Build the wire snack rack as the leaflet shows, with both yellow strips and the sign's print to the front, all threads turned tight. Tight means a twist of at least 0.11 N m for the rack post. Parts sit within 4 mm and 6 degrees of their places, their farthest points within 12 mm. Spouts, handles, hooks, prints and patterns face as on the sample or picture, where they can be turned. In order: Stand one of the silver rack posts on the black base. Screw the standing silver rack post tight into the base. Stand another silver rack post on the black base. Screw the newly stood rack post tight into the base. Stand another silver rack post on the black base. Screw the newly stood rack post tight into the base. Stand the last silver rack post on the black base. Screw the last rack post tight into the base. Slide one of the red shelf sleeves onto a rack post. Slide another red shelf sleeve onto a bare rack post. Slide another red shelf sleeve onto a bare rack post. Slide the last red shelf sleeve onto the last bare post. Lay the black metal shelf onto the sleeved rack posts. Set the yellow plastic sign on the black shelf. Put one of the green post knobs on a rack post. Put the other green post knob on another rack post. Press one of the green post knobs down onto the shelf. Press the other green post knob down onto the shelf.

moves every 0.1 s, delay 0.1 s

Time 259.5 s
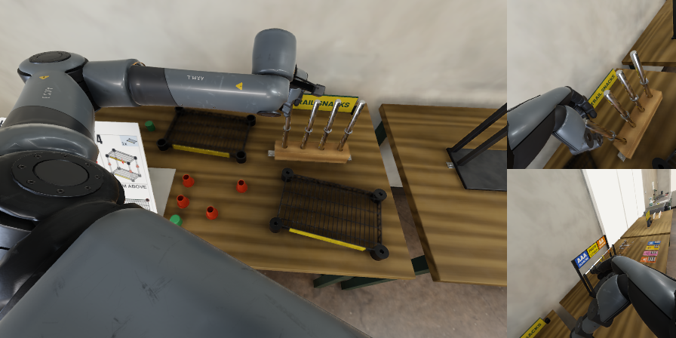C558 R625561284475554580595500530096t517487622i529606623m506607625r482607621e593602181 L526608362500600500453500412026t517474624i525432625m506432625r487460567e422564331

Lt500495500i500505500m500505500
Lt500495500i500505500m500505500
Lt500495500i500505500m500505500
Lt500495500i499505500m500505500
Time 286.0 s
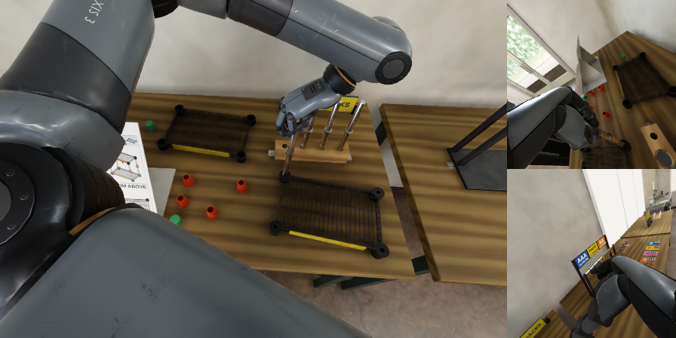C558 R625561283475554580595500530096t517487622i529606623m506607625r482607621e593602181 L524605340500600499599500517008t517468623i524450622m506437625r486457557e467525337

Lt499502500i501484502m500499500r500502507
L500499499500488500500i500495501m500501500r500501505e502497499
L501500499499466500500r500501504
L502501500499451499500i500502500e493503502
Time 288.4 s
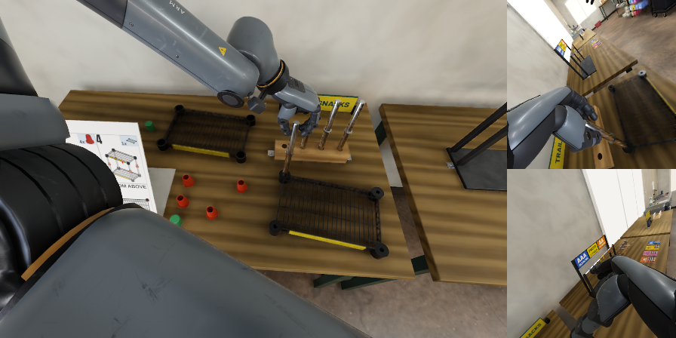C558 R625561284475554580595500530096t517487622i529606623m506607625r482607621e593602181 L524605338499600499401499489020t516471624i525435625m506435625r487460566e429504321

L499500501500488499500
L500500501500485500500
L500500500500474500500e490522506
L500500500500462499500e499516508
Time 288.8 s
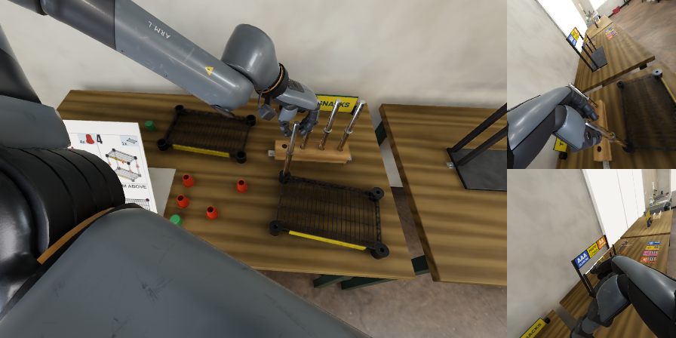C558 R625561284475554580595500530096t517487622i529606623m506607625r482607621e593602181 L525605338500600500404499470020t517471624i525435625m506435625r487460566e422512323

L502499500500460498500e523486506
L505498498499466498500e546455498
L505498498499469499500e557445489
L503499500499466499500e559453485
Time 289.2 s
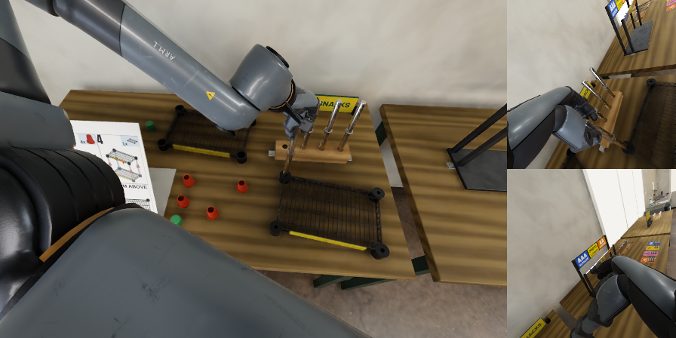C558 R625561283475554580595500530096t517487622i529606623m506607625r482607621e594602181 L525605338500600499433500426020t517471624i525435625m506435625r487460566e431508325

L501499501499457499500e550478496
L499500502499449499500t500497500i500503500m500504500e537509513
L498501502499445500500t500495500i500505500m500506500e535521519
L499501500498450500500m500506500
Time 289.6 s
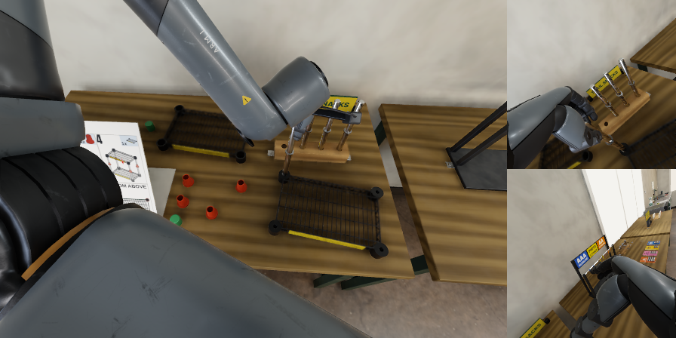C558 R625561284475554580595500530096t517487622i529606623m506607625r482607621e593602182 L525604339501600500489501401018t517471624i525436625m506436625r487460566e451498324

L501501498498470500500t500496500i500505500m500506500
Lt500501500i500505500m500501499
Li500505500
Li499505500
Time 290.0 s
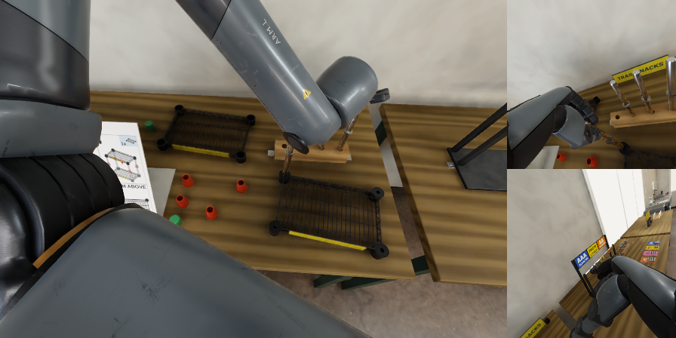C558 R625561284475554580595500530096t517487622i529606623m506607625r482607621e593602181 L525604339500600501535500406010t517468624i524443625m506439626r487460566e460501327

Lt500498500i500501500m500504499
Lt501487497i500505498m500508497r500500499
Lt502478493i499509496m500512495r500500497
L500500498500505500500t503475490i499512495m500514493
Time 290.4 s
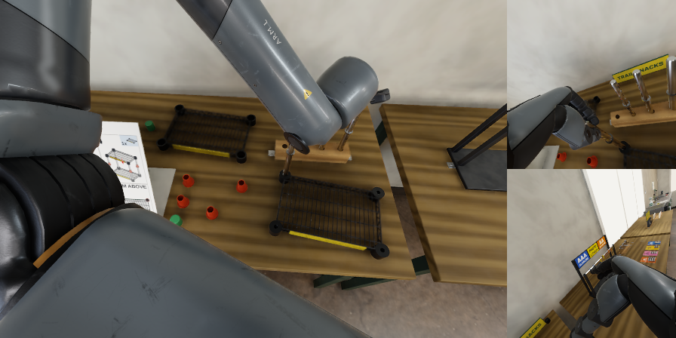C558 R625561283475554580595500530096t517487622i529606623m506607625r482607621e594602181 L525604339500600500535500406007t517466624i524446625m506440625r487460566e461501326

L500500498501524500500t502478490i499510495m500515492r500500497
L500500498501541501500t502478491i499509496m500517492r500500497
L499499498501540501500t502478491r500500497
L500500498500531500500i500506498r500500497e478490490
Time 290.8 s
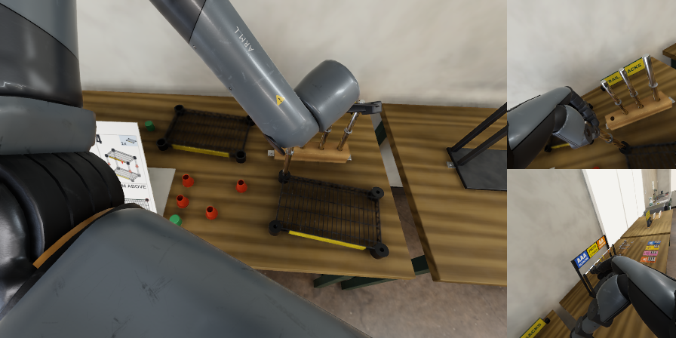C558 R625561284475554580595500530096t517487622i529606623m506607625r482607621e593602182 L525605338499600500495500400002t517463623i524450623m506439625r487460562e449503327

L501500499500526500500r500500497e501467475
L501499499500526500500e495476480
L500500499500535501500e463510499
L498500499500546501500m500518492r500499499e440534508
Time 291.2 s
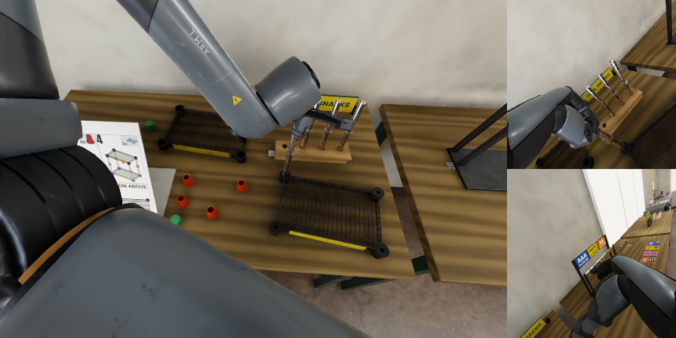C558 R625561284475554580595500530096t517487622i529606623m506607625r482607621e593602182 L525605338499600500455500411002t517463623i524451623m506439625r487460558e441498322

L494500501501547500500e444534503
L495501502501543500500e466521498
L497501501501538501500m500518491r500499499e485506496
L500501501500527501500
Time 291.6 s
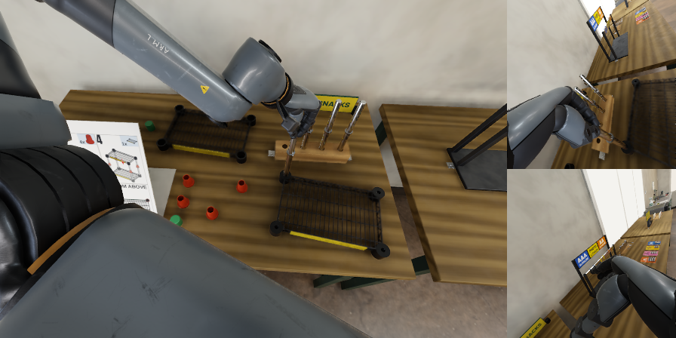C558 R625561284475554580595500530096t517487622i529606623m506607625r482607621e594602181 L525604337500600500409500459001t518463623i524450623m506439626r487459558e427506322

L500500502500518500500
L500500501500514500500
L500500501500513500500e508493499
L500500501500513501500t501480492i500503499m500516492r500499499e513488498
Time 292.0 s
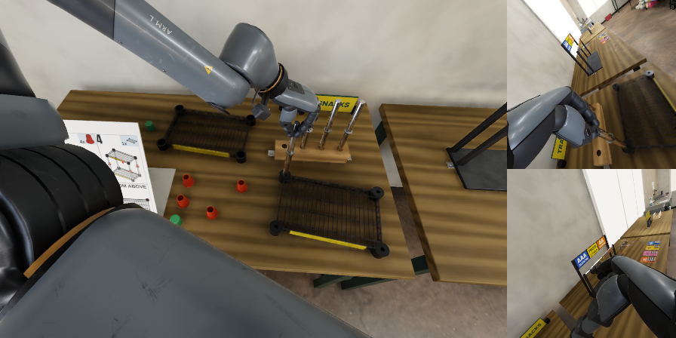C558 R625561284475554580595500530096t517487622i529606623m506607625r482607621e594602181 L525605337500600500401500486001t518463623i524451623m506440625r487458557e428504321

L501500502501512501500t501478490i500504498m500518491e513489499
L501500501501512501500
L500500501500513501500e492516508
L498501501500519501500
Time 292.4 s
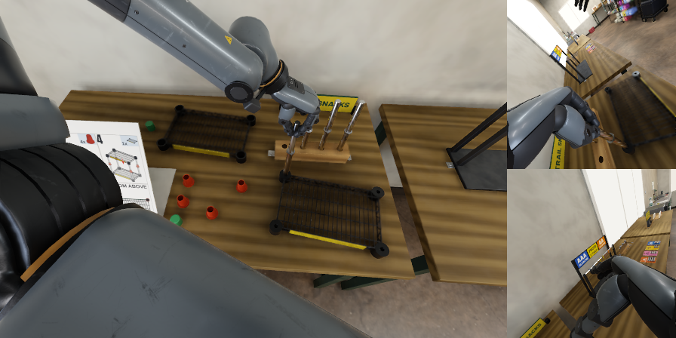C558 R625561284475554580595500530096t517487622i529606623m506607625r482607621e593602182 L524605338500600501400500505001t518463623i524451623m506440625r486457556e429505322

L497501502500527502500
L497501502500531502500
L497501502500536502500e509521515
L497501501500545502500
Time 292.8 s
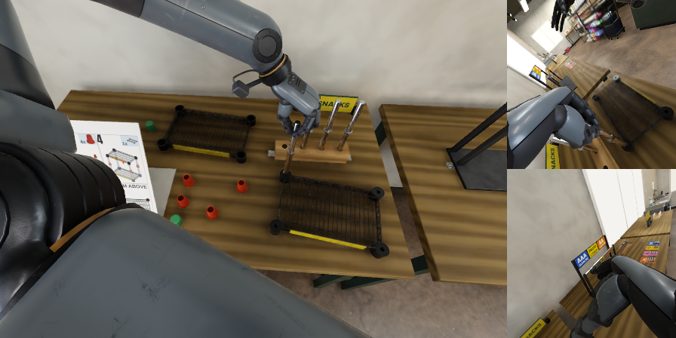C558 R625561284475554580595500530096t517487622i529606623m506607625r482607621e593602182 L524605338500600501410500544001t518463622i524450623m506439625r486457556e428517329

L498501501500552502500e533518521
L498501501500555502500
L498501501500555503500e544513516
L499501500500555503500
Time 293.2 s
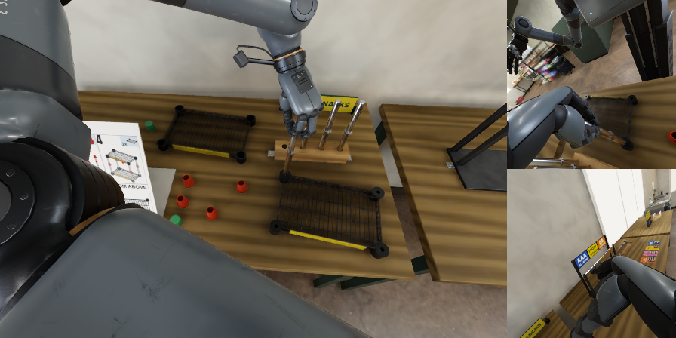C558 R625561283475554580595500530096t517487622i529606623m506607625r482607621e593602181 L524605338501600501456500590001t518463622i524450623m506440625r486457556e438523335

L499501500501555503500e543508508
L499501500501555502500t500478491i500503499m500518491
L500501499501555502500e537501501
L500500499501555502500e533495498
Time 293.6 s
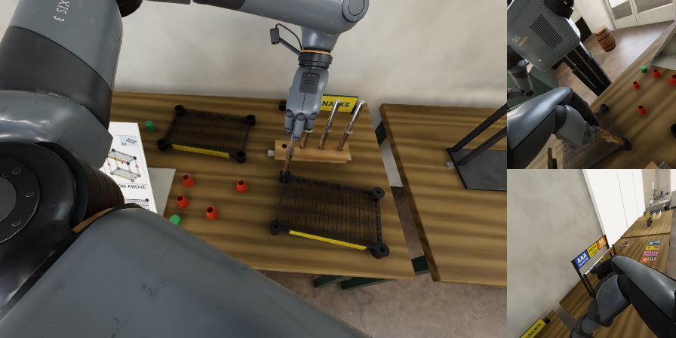C558 R625561283475554580595500530096t517487622i529606623m506607625r482607621e593602181 L524604339501600500535500594002t518464623i524451623m506440625r486457556e455527338

L501500498502555502500t500487496i500501500m500510496
L501500498502555502500t500499500i500500499m500501500e517496497
L501500498502545502500t500501500i500499500m500499500
L500500498501525501500i500499500m500498500
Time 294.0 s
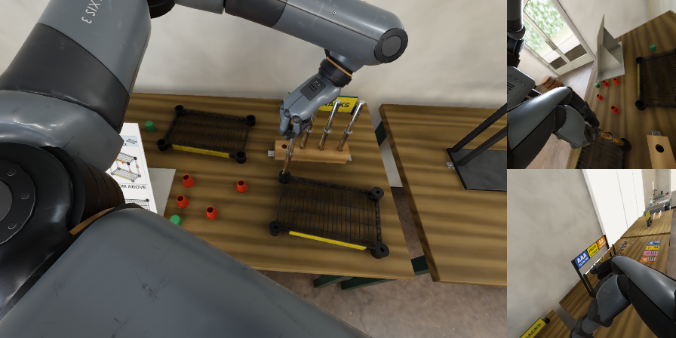C558 R625561284475554580595500530096t517487622i529606623m506607625r482607621e593602181 L524605340501600499592500539003t518465623i524451623m506440625r486457556e466525337

Lt499501500i500498500m500498500
L501500499501502500500t498502500i500498500m500497500
Lt498506500i501489501m500496500r500501503
Lt498507500i501486501m500498500r500501505
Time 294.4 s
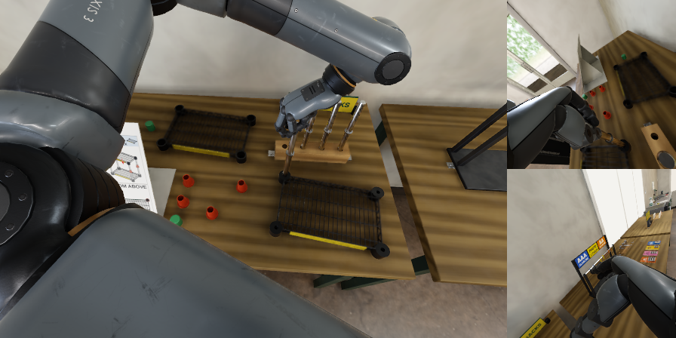C558 R625561283475554580595500530096t517487622i529606623m506607625r482607621e593602181 L524605340500600500599500517007t519466623i524448623m506438625r486457556e467525337

L499500499t499504500i501486501r500500506
L499500499500493500500t499500500i500495501r500501505
L500500499500478500500t500499500r500501505
L501500499500467499500i500502500r500501504e497502501
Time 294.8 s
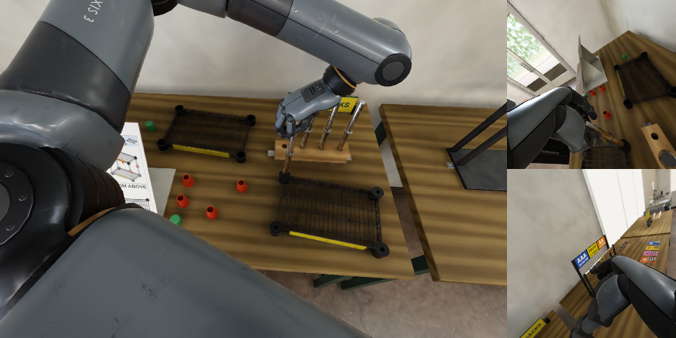C558 R625561284475554580595500530096t517487622i529606623m506607625r482607621e593602182 L524605339500600500598500521021t517472623i525433624m506436625r487458562e467525338

L500500500499463499500r500501503
L499500500499463499500t500496500i500504500m500506499e490500501
L498500500499463499500
L499499500499470500500t500496500i500504500m500506499
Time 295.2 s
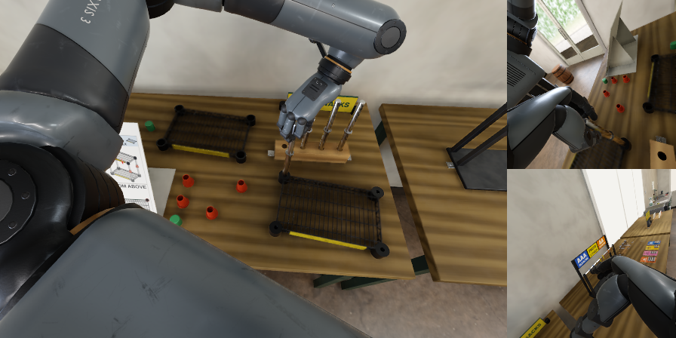C558 R625561284475554580595500530096t517487622i529606623m506607625r482607621e593602181 L524605339500600500574500567018t517470623i525436624m506437625r487460566e464526338

L499500501500485500500t500496500i500505500m500499500
L500500501500496500500i500505500
L500500500t500501500i500505500
Lt500499500i500501500m500501500
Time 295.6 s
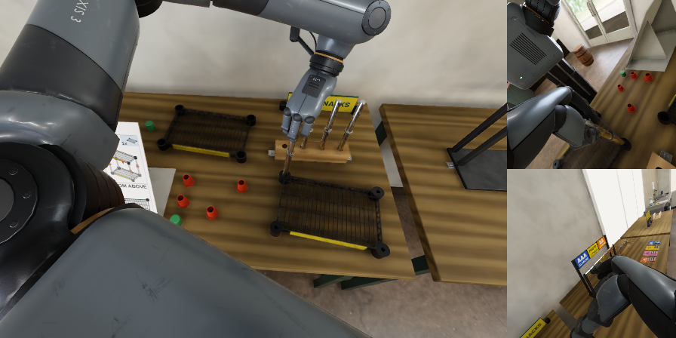C558 R625561284475554580595500530096t517487622i529606623m506607625r482607621e594602181 L524604339500600500553500585010t517466624i525442625m506438625r487460567e460526338

L500500500500507500500t501492498i500503498m500505498r500500499e504497499
L501500501500522500500t501487496i500505497m500507497r500500497
L501500500500533500500t501486496i500506498m500507497
L502500500501537501500m500507497r500500497e514498498
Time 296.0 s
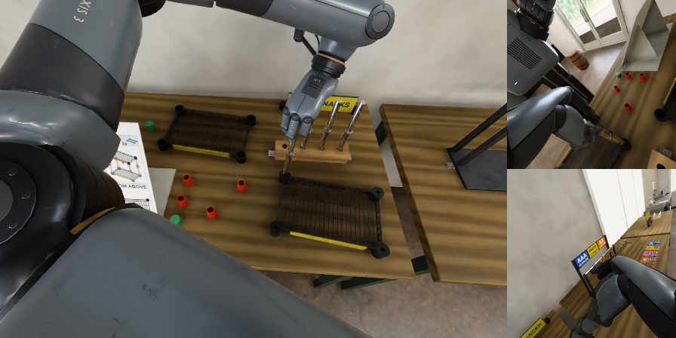C558 R625561284475554580595500530096t517487622i529606623m506607625r482607621e593602181 L524605339500600500570500572007t518464623i524443624m506440624r487460565e464526338

L502500500501538501500t500487495i500506498m500507497r500500497
L501499499501537501500t499486494i499508497m500508496r500500497
L501499500501530500500t498485494i499509497m500509496r500500497e504496498
L501499500500516500500t498483493i499510496m500509496r500500497
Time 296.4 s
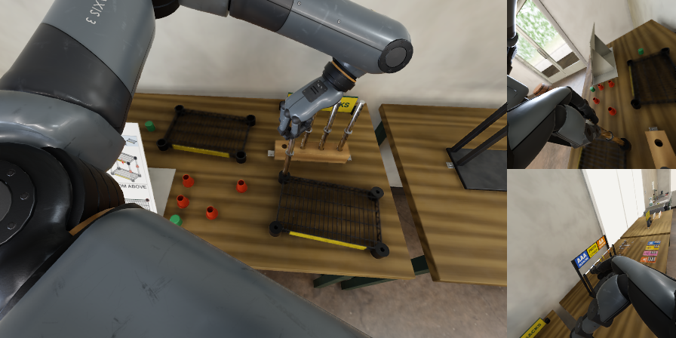C558 R625561284475554580595500530096t517487622i529606623m506607625r482607621e593602181 L525605339500600500597500525005t520463623i524443624m506440624r487460561e468525337

hold
Lt497484493r500499498
Li499509497
hold
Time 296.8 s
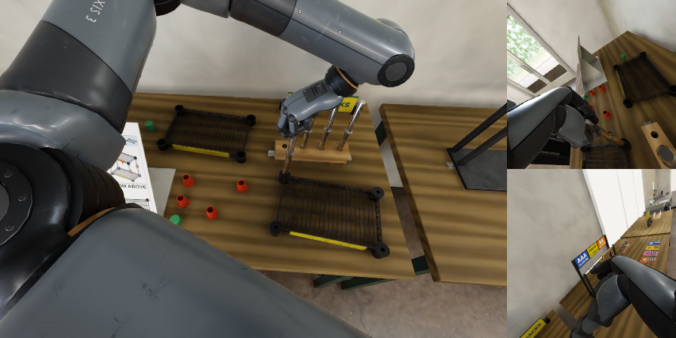C558 R625561284475554580595500530096t517487622i529606623m506607625r482607621e593602181 L525605339500600499599500517005t520463622i524444624m506440624r487459558e468525337

Lt496484494r500499499
hold
L500498499
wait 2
Lt497491497i500504498m500505498
Lt500499500i500501500m500501500
Lt500501500i500499500m500499500
Lt500501500i500498500m500499500
Lt500502500i500498500m500498500
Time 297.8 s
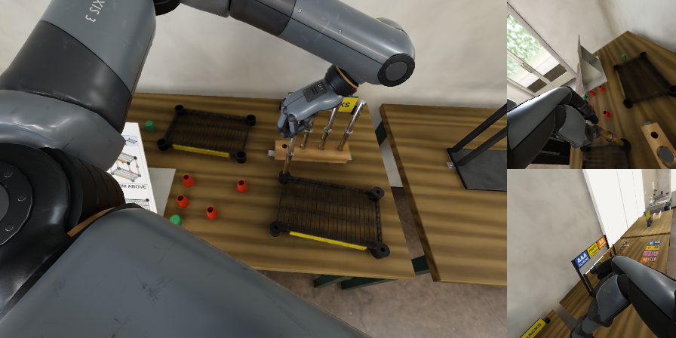C558 R625561284475554580595500530096t517487622i529606623m506607625r482607621e593602181 L525604339500600500599500517007t520464623i524443625m506439625r487458557e468525337

Lt500502500i500498500m500498500
Lt500503499i500497499m500497499
L500500500
Li500498500m500500499
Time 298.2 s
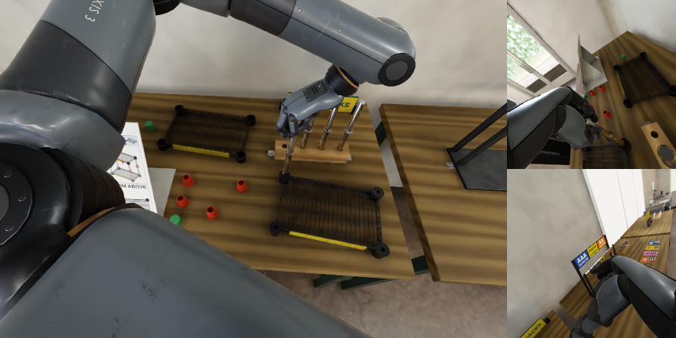C558 R625561284475554580595500530096t517487622i529606623m506607625r482607621e593602181 L525604339500600500599500517013t520467623i525440624m506436624r487458557e468524337

Lt499501500i500498500m500501500r500500502
L500500500500493500500t498502501i500498501r500501505
L499500499500478500500m500500501r500502506
L499500498500467499500t498502501r500501506e495501501
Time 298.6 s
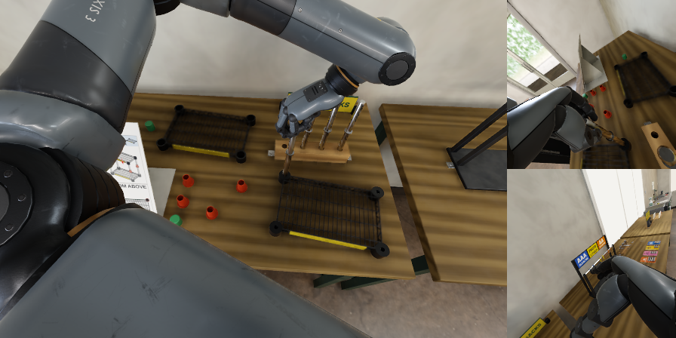C558 R625561284475554580595500530096t517487622i529606623m506607625r482607621e593602181 L525604339500600500598500521016t519469623i525437624m506436624r487458559e468525337

L499500499500463499500i500499500r500500505
L499500500499463499500t499496500i500505500m500504500
L499500500499463499500m500505500r500500502e486501502
L499500500499470499500t500495500i499505500m500505500
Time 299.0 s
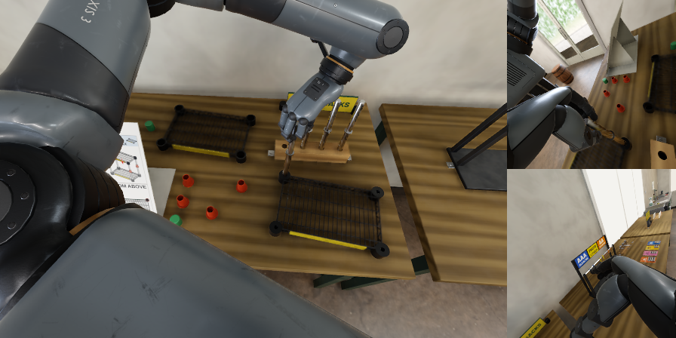C558 R625561284475554580595500530096t517487622i529606623m506607625r482607621e593602181 L525604338500600500569500572014t517469623i525438625m506438625r487459566e463526338

L499500500500485500500t500496500i500501500m500505500
L500500500500496500500t500501500m500505500
Lt501493498i500505499m500503499r500500499
L500500500t502485495i499509497m500505496r500500497
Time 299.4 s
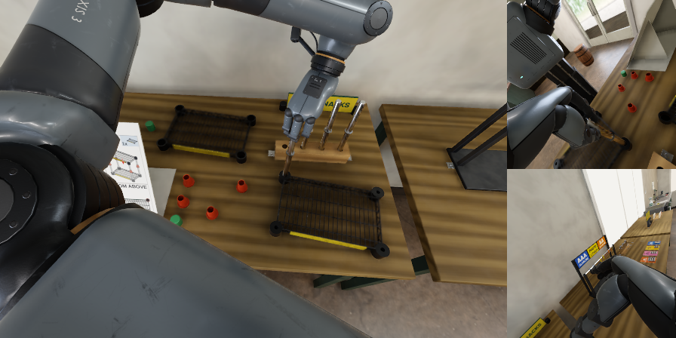C558 R625561284475554580595500530096t517487622i529606623m506607625r482607621e593602181 L525604338500600500553500585010t516467624i525440625m506442625r487460567e461526338

Lt502483494i499510497m500506496
Lm500507497r500500497
L499500500t502484494i499510496m500507497r500500497
Lt502484495r500500497
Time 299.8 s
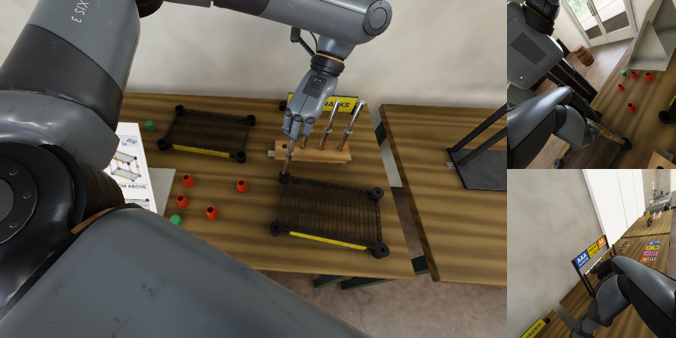C558 R625561284475554580595500530096t517487622i529606623m506607625r482607621e593602181 L525605338500600500553500585007t517465623i525441625m506442624r487460564e461526338

Lr500500497
hold
Li499510497r500499497
L499500500500502500500
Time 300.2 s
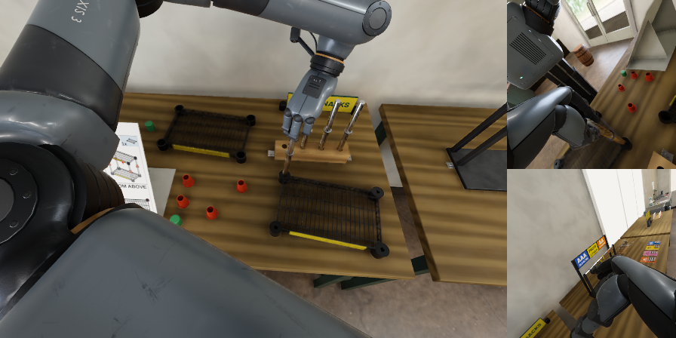C558 R625561284475554580595500530096t517487622i529606623m506607625r482607621e593602181 L525605338500600500553500585007t516465623i525441625m506443624r487459559e461526338

L499500500500514500500
L500500500500528501500t502483494r500499498e514498498
L500500500501536501500t502481493i499511496m500507497
L500500500501538501500t501479492i499513495m500508496r500499499
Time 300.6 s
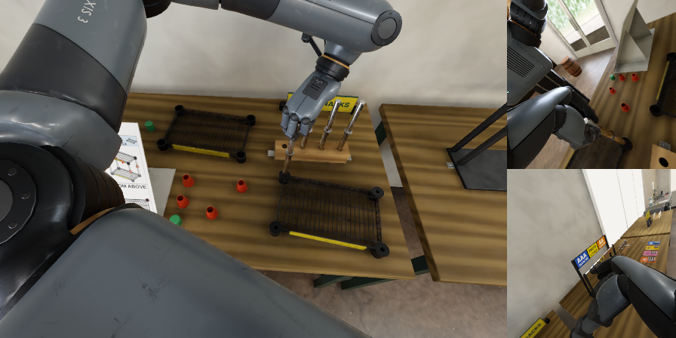C558 R625561284475554580595500530096t517487622i529606623m506607625r482607621e593602181 L525604338500600500579500561006t520465623i525441625m506444624r487458557e465526338

L500500501501537501500t499478491i499514494e509497498
L500500501501535501500i499515494
L499500501501524500500t496480492i499516494m500506497
L499499501500509500500
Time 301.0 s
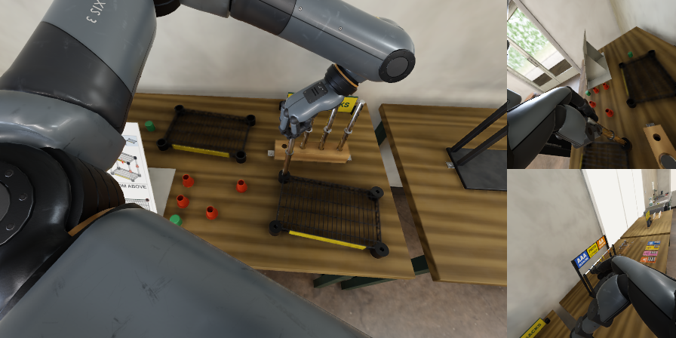C558 R625561284475554580595500530096t517487622i529606623m506607625r482607621e593602182 L525605338500600500598500518003t523463623i525440625m506447623r486457556e467525337

L499499501t493481492i499517494m500504498
hold
Lt496485494i499514495m500503498
Lt497494498i500505498m500501499
Lt500501500i500499500m500499500
Li500499500
Lt499502500i500499500m500498500
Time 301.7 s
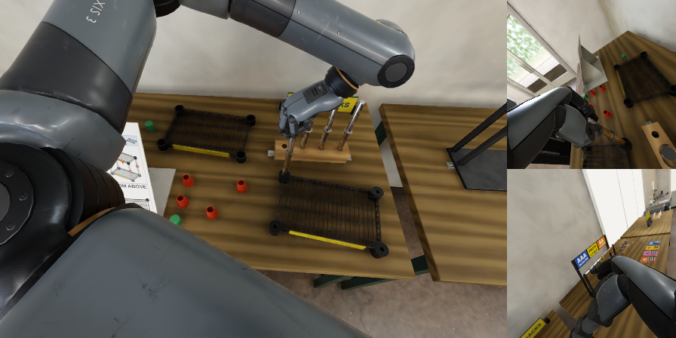C558 R625561284475554580595500530096t517487622i529606623m506607625r482607621e593602182 L525605339500600500599500517006t524464623i525438625m506446623r486457556e468525337

Lt499502500i500498500m500497500
Lt499505500i500495499m500493500r500500501
Lt496512500i501491499m500484500r500501505
Lt495511501m500482501r500503506
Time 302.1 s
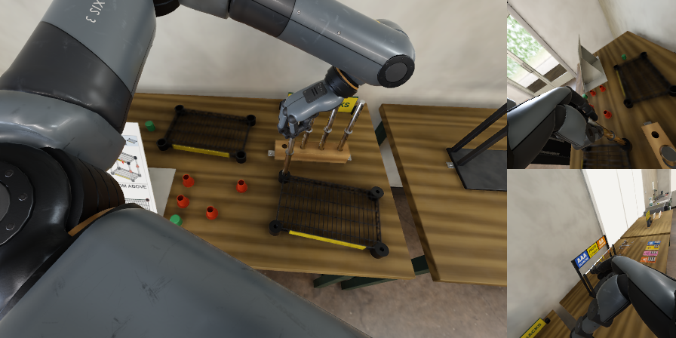C558 R625561284475554580595500530096t517487622i529606623m506607625r482607621e593602181 L525605339500600500599500517012t524467623i525436625m506442623r486457557e468525337

Lt495507500i500496500m500490501r500502507
Lt497502500m500498501r500501505
Lt498500500r500500504
hold
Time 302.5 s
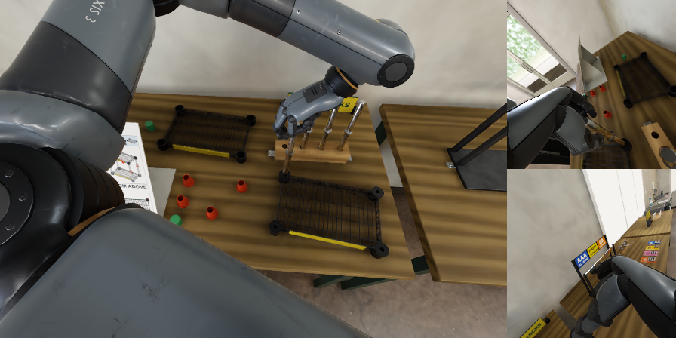C558 R625561284475554580595500530096t517487622i529606623m506607625r482607621e593602181 L525605339500600500598500517033t518477623i526429625m506428624r487460565e468525337

L500494500t499500500m500501500
L500486500
L500479499
L500476499e496487496
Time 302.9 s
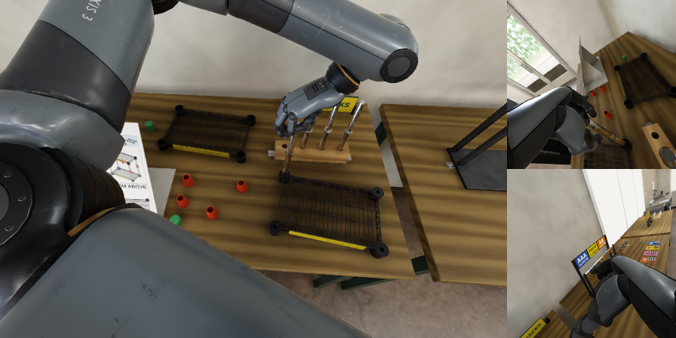C558 R625561284475554580595500530096t517487622i529606623m506607625r482607621e593602181 L525601339500600500598500517032t517477623i526429625m506429625r487460567e466523337

L499479499
L499485500
L500493500
hold
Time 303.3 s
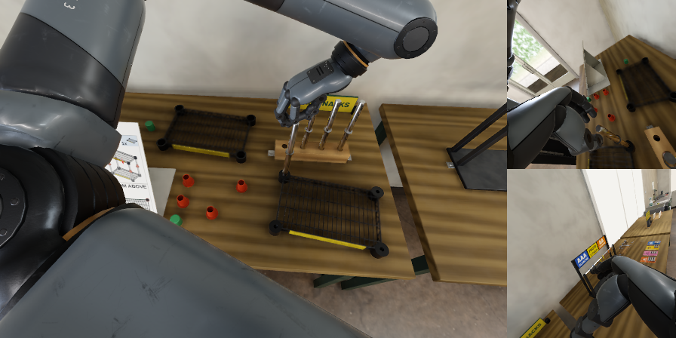C558 R625561284475554580595500530096t517487622i529606623m506607625r482607621e593602182 L525593339500600500598500517032t517477623i526429625m506429624r487460567e465519336

L500500500
hold
hold
L503499501501499499500
L511496503503495497500
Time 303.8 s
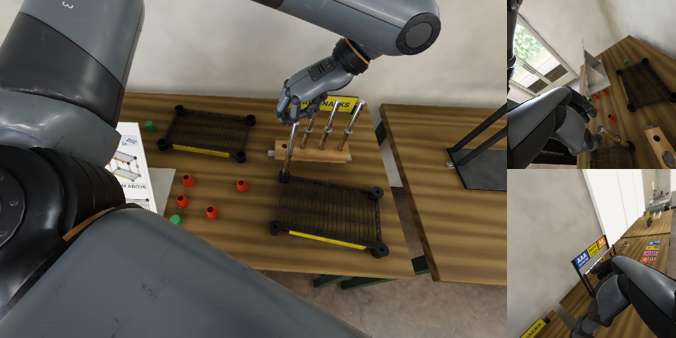C558 R625561284475554580595500530096t517487622i529606623m506607625r482607621e593602181 L525593339500600500598500517032t517477623i526429625m506429624r487460567e466519336

L522492507506489493500e507505501
L532488511509482490500e510510502
L540484513510476487500e514515503
L545479515509469485500e516516502
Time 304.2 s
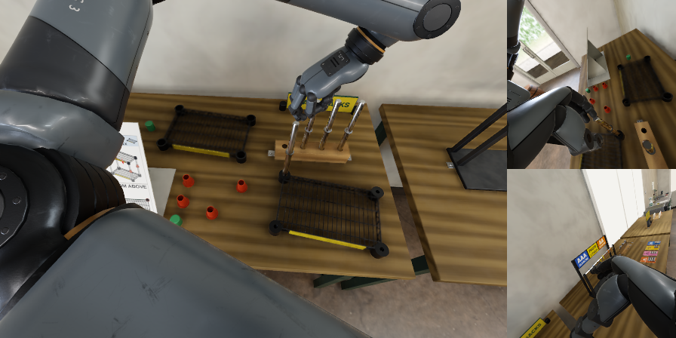C558 R625561284475554580595500530096t517487622i529606623m506607625r482607621e593602181 L536589342510599512592487536032t517477623i526429625m506429624r487460567e470523336

L546477516507463484500e517517501
L545477517504457484500e519522501
L540480518499453486500e520524500
L532485518493451489500e518524499
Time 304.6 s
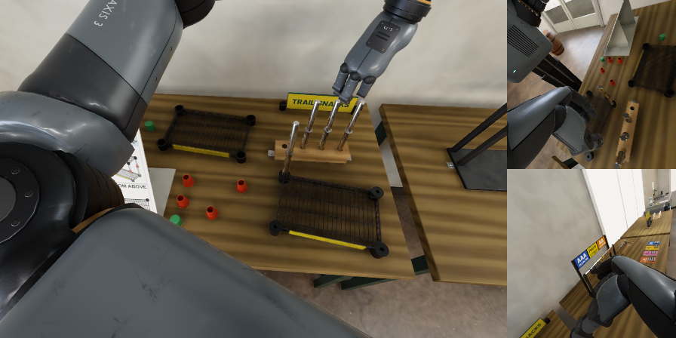C558 R625561284475554580595500530096t517487622i529606623m506607625r482607621e593602181 L557579350519594529552466578032t517477623i526429625m506429624r487460567e479532336

L525490518488451491500e516523499
L520496517485453494500e514521498
L514503515483458498500e513520497
L510507511483464500500e510518498
